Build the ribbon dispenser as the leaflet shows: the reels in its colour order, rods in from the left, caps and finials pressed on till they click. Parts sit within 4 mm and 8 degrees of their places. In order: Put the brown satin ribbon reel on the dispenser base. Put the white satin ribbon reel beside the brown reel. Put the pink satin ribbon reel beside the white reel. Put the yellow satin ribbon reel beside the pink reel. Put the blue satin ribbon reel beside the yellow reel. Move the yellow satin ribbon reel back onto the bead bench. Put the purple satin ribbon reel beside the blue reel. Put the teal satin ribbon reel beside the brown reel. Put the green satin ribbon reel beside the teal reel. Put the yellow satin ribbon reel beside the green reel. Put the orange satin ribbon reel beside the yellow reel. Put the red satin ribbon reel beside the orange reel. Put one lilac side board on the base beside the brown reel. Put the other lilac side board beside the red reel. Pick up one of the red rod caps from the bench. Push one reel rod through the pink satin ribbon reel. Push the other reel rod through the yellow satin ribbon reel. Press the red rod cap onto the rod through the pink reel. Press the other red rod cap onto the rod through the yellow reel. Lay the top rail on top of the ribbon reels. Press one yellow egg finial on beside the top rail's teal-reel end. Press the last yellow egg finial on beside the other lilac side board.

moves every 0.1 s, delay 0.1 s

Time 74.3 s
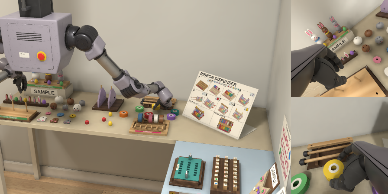C524 R519752787449578537563504577032t516514624i523576625m505545563r488543556l472541551e481681693 L310719773500600500480500402020t515470625i522435626m505436625r489460567l473463559e278682673

R500513500497501499500t504535491
R499515501497500500500
R500513501
R501508500
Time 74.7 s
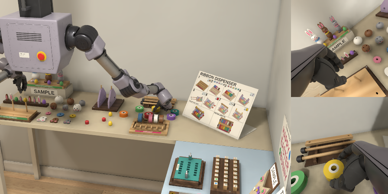C524 R519757787450579535564506577031t515514624i523576625m505545563r488543556l472541551e480681696 L310719773500600500480500402020t515470625i522435626m505436625r489460567l473463559e278682673

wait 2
Rt505527494i498473492
Rt501509499i499491499
Rt500499500i500501500
hold
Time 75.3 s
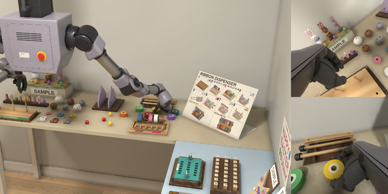C524 R519758787450579535564506577032t515514624i523577625m505545563r488543556l472541551e479681699 L310719773500600500480500402020t515470625i522435626m505436625r489460567l473463559e278682673

hold
Rt500499500i500501500
Rt500498500i500502500
Rt500493500i500506500m500499503r500499503l500499502
Ri501508500m500500506r500498506l501498505
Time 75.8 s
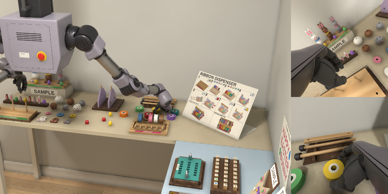C524 R519759787450579535564507577037t514511624i523580626m505545563r488543556l472541551e479681699 L310719773500600500480500402020t515470625i522435626m505436625r489460567l473463559e278682673

Rt500497500i500505500m500500506r500497507l501497505
Ri500501500m500500506r500499506l500498506
Rm500499505r500500504
R500498500t501501500m500499505r500500503l500500503
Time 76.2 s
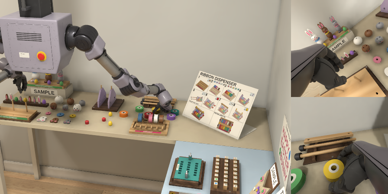C524 R519759787450579535564507577044t515506624i524586626m505544570r489540563l473537557e479681699 L310719773500600500480500402020t515470625i522435626m505436625r489460567l473463559e278682673

R501490499
R505482495500502500500
R515482483501505499500t500501500
R525488471502509500500
